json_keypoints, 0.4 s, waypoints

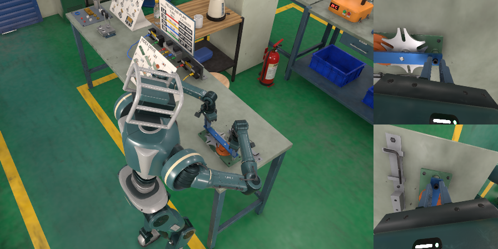R 460 -110 79, -1 0 -100, -91 -41 1, 19. L 460 135 79, 0 1 -100, 17 99 1, 19. Base. Camera -381 -817 1467, 40 54 -74, 82 -58 1
{"right": {"points": [460.3, -109.4, 199.1, 477.3, -101.7, 79.0, 441.7, -117.7, 79.2]}, "left": {"points": [460.1, 134.0, 199.4, 462.9, 154.4, 79.6, 456.2, 116.2, 79.2]}, "base": [0.0, 0.0, 0.000]}

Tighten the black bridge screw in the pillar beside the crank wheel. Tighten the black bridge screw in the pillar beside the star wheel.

{"right": {"points": [460.3, -109.6, 199.0, 464.4, -91.0, 78.9, 454.3, -128.7, 79.1]}, "left": {"points": [459.9, 133.6, 199.3, 446.2, 149.4, 79.5, 472.0, 120.3, 79.1]}}
